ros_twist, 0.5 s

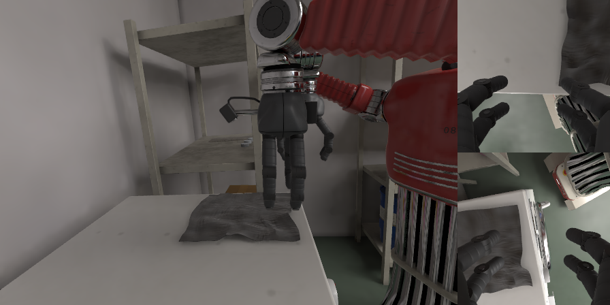R 483 -31 982, 2 -1 -100, -86 51 -2, 76, tips 18 -46 146, 18 46 147, -18 46 147, -18 -46 147. L 644 175 987, 5 -2 -100, -37 -93 0, 61, tips 18 39 147, 18 -38 147, -18 -38 147, -18 38 147. Camera 790 500 1130, -20 -96 -21, -97 22 -9

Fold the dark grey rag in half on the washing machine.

right_twist: {linear: {x: -0.159, y: -0.145, z: 0.036}, angular: {x: 0.00, y: 0.02, z: -0.56}}
right_gripper: {position: 0.076}
right_thumb: {thumb_x: 0.000, thumb_y: 0.000, thumb_z: 0.000}
right_index: {index_x: 0.000, index_y: 0.000, index_z: 0.000}
right_middle: {middle_x: 0.000, middle_y: 0.000, middle_z: 0.000}
right_ring: {ring_x: 0.000, ring_y: 0.000, ring_z: 0.000}
left_twist: {linear: {x: 0.041, y: -0.208, z: 0.006}, angular: {x: -0.05, y: -0.14, z: 0.00}}
left_gripper: {position: 0.061}
left_thumb: {thumb_x: 0.000, thumb_y: 0.000, thumb_z: 0.000}
left_index: {index_x: 0.000, index_y: 0.000, index_z: 0.000}
left_middle: {middle_x: 0.000, middle_y: 0.000, middle_z: 0.000}
left_ring: {ring_x: 0.000, ring_y: 0.000, ring_z: 0.000}
